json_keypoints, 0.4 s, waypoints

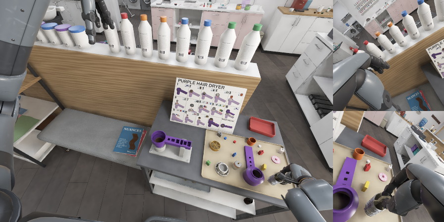R 375 -496 957, 8 -1 -100, 81 -58 7, 0, tips 16 37 123, 24 53 125, 6 45 63, -14 43 56. L 561 251 1471, 0 0 -100, -100 0 0, 96, tips 17 13 122, 29 -106 123, 6 -107 125, -18 -107 121. Base. Camera 128 8 1624, 66 7 -75, 10 -99 0
{"right": {"points": [365.2, -495.0, 1076.3, 366.6, -490.1, 956.0, 382.9, -501.6, 957.3], "thumb": [15.9, 37.3, 123.2], "index": [24.0, 53.1, 124.9], "middle": [5.6, 44.9, 63.3], "ring": [-13.6, 43.1, 56.3]}, "left": {"points": [561.5, 250.6, 1590.8, 503.5, 250.6, 1470.8, 619.5, 250.6, 1470.8], "thumb": [16.8, 12.6, 122.0], "index": [29.1, -106.0, 123.5], "middle": [5.6, -106.9, 124.6], "ring": [-18.0, -107.0, 121.0]}, "base": [0.0, 0.0, 0.000]}

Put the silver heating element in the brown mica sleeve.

{"right": {"points": [367.7, -487.0, 1105.3, 368.8, -482.0, 985.0, 385.6, -493.8, 986.4], "thumb": [17.8, 46.4, 121.0], "index": [23.0, 44.4, 122.1], "middle": [5.6, 44.9, 63.2], "ring": [-13.4, 43.2, 56.3]}, "left": {"points": [561.9, 250.7, 1590.9, 503.8, 250.7, 1471.0, 619.8, 250.7, 1470.9]}}
